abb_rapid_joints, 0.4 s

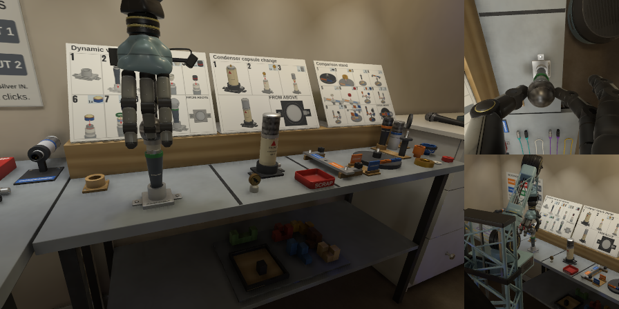R joints 2 37 25 103 -21 44 -122, 694 185 182, 0 0 -100, -91 42 0, 45, tips 0 -36 176, 30 94 176, 0 32 178, -30 95 176. Torso joints 505. Camera 208 376 293, 71 -62 -33, -65 -76 3
MoveAbsJ [2.5,36.9,24.9,103.3,-21.0,44.3,-122.2], vmax, fine, tool0;
g_MoveTo 45.0;
Set_thumb [0.0,-36.0,175.9];
Set_index [30.3,94.0,175.9];
Set_middle [0.0,32.3,177.9];
Set_ring [-30.3,94.5,176.0];
Set_torso [504.6];

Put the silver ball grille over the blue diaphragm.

MoveAbsJ [2.2,37.8,24.5,103.5,-21.5,43.3,-121.8], vmax, fine, tool0;
g_MoveTo 30.2;
Set_thumb [0.0,-23.4,173.0];
Set_index [30.3,94.1,175.9];
Set_middle [0.0,14.9,173.4];
Set_ring [-30.3,94.1,176.2];
